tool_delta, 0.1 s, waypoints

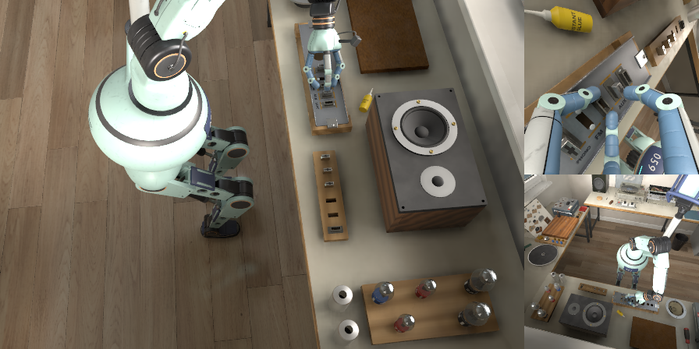R 154 1147 827, 7 72 -69, -84 -33 -42, 36, tips 0 -25 146, 23 13 146, -22 13 146. Base. Camera 1202, -2 90 43, 100 2 0

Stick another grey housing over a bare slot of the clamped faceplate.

R512507486500499500502t500498501i500500500m499500500 B500500500
